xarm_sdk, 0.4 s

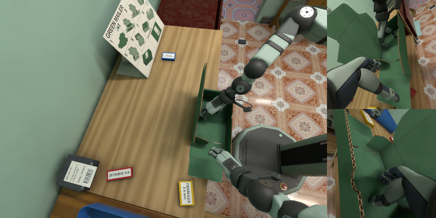R 563 -6 814, 1 1 -100, 81 58 1, 49, tips 11 6 104, 17 67 105, 3 68 105, -11 71 103. L 512 203 888, 2 -1 -100, -67 74 -2, 81, tips 13 8 104, 18 -86 105, 3 -84 105, -10 -85 102. Base. Camera 671 290 1510, 16 -37 -92, -97 -23 -7
right.set_servo_cartesian([563.0, -6.1, 814.3, 179.4, -0.3, 125.7])
right.set_gripper_position(521)
right.move_thumb(11.0, 5.8, 103.8)
right.move_index(17.4, 67.1, 104.9)
right.move_middle(3.4, 68.5, 104.7)
right.move_ring(-10.7, 70.9, 102.6)
left.set_servo_cartesian([512.3, 203.2, 888.1, -178.9, 0.4, -137.9])
left.set_gripper_position(850)
left.move_thumb(12.7, 8.3, 103.9)
left.move_index(17.7, -86.3, 105.1)
left.move_middle(3.5, -84.4, 105.3)
left.move_ring(-10.2, -85.2, 102.3)
base.move(0.0, 0.0, 0.0)

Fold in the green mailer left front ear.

right.set_servo_cartesian([561.2, -8.4, 800.0, 179.7, -0.1, 125.8])
right.set_gripper_position(505)
right.move_thumb(12.8, 9.9, 104.6)
right.move_index(17.3, 69.7, 105.1)
right.move_middle(3.3, 69.8, 105.0)
right.move_ring(-10.7, 71.6, 102.6)
left.set_servo_cartesian([468.3, 233.8, 854.3, -171.1, 0.5, -123.1])
left.set_gripper_position(625)
left.move_thumb(12.8, -10.5, 106.4)
left.move_index(17.7, -75.4, 106.3)
left.move_middle(3.5, -77.9, 105.2)
left.move_ring(-10.2, -82.2, 102.3)
base.move(0.0, -0.1, 0.0)
